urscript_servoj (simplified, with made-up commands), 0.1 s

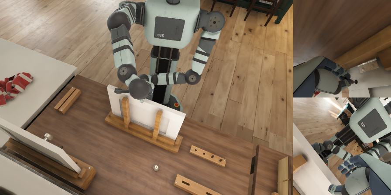R joints 117 -2 27 52 -25 -102 -122, 504 -62 337, 0 -1 -100, -98 18 0, 37, tips 12 15 104, 18 64 106, 4 64 105, -10 64 102. L joints 33 -2 81 82 -33 46 75, 416 -198 78, 95 -32 3, 14 49 86, 0, tips 12 -32 104, 20 -43 105, 4 -47 105, -8 -36 46. Torso joints 815. Base. Camera 982 3 1007, -58 -6 -81, -16 99 4
right: servoj([2.0419, -0.0263, 0.4716, 0.9014, -0.4387, -1.7884, -2.1275])
right: rq_move(138)
right: set_thumb([0.012, 0.015, 0.104])
right: set_index([0.018, 0.064, 0.106])
right: set_middle([0.004, 0.064, 0.105])
right: set_ring([-0.010, 0.064, 0.102])
left: servoj([0.5773, -0.0308, 1.4093, 1.4231, -0.5773, 0.8039, 1.3139])
left: rq_move(255)
left: set_thumb([0.012, -0.032, 0.104])
left: set_index([0.020, -0.043, 0.105])
left: set_middle([0.004, -0.047, 0.105])
left: set_ring([-0.008, -0.036, 0.046])
set_torso([0.815])
set_base([0.000, 0.000, 0.0000])

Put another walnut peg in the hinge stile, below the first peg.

right: servoj([2.0413, -0.0265, 0.4717, 0.9001, -0.4383, -1.7891, -2.1278])
right: rq_move(137)
right: set_thumb([0.012, 0.014, 0.104])
right: set_index([0.018, 0.064, 0.105])
left: servoj([0.5800, -0.0336, 1.4224, 1.4062, -0.5550, 0.7920, 1.3265])
left: set_thumb([0.012, -0.043, 0.100])
left: set_index([0.019, -0.039, 0.104])
left: set_middle([0.004, -0.039, 0.101])
set_base([0.000, 0.000, -0.0001])
